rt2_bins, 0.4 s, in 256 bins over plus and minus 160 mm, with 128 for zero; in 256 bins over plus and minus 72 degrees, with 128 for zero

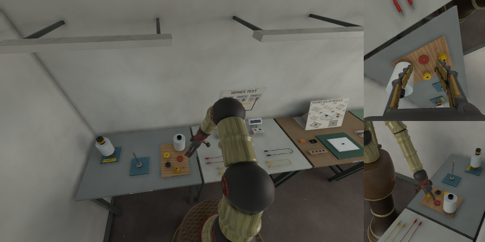R 571 -80 166, 13 31 -94, -80 59 9, 69. Camera 55 162 1103, 65 -23 -73, -33 -94 0

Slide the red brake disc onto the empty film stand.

0 152 170 73 131 119 144 122
